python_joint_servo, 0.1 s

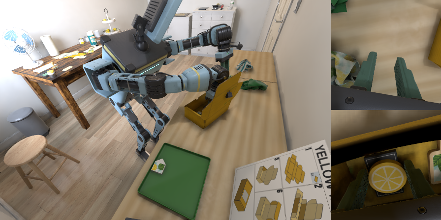R joints 130 -10 -95 51 97 -89 70, 584 87 30, 1 -1 -100, -16 -99 1, 54. L joints 132 58 -75 109 90 -97 42, 535 300 150, 26 -4 -96, -15 -99 0, 28. Torso joints 279. Base. Camera 836 -555 594, -53 54 -66, 75 66 -7
right.servo_j([2.269, -0.177, -1.651, 0.888, 1.687, -1.557, 1.223])
right.gripper.move(0.054)
left.servo_j([2.306, 1.019, -1.307, 1.900, 1.570, -1.701, 0.730])
left.gripper.move(0.028)
torso.move(0.279)
base.move(0.000, 0.000, 0.000)

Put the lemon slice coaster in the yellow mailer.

right.servo_j([2.268, -0.174, -1.652, 0.895, 1.685, -1.557, 1.227])
right.gripper.move(0.044)
